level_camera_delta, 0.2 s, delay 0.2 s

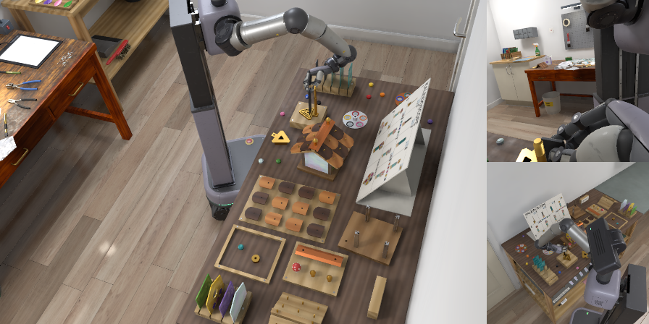R 81 1362 1455, -38 54 -75, -91 -8 40, 0, tips 12 34 104, 20 46 105, 5 45 105, -9 33 49. Base. Camera 1527, -10 77 63, 99 13 0

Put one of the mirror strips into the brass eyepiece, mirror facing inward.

R500505500500500500500t501511495i498495498m500494497r500500500 B500500500
